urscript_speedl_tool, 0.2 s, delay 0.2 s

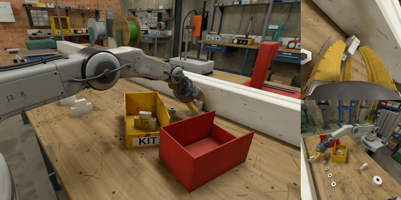R 207 329 686, 55 69 47, 77 -64 3, 42. Camera 1260, 0 42 91, 100 -1 0

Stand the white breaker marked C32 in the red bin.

speedl(in_tool([0.004, 0.001, 0.003, 0.00, 0.00, 0.00]), a=5)
rq_move(255)
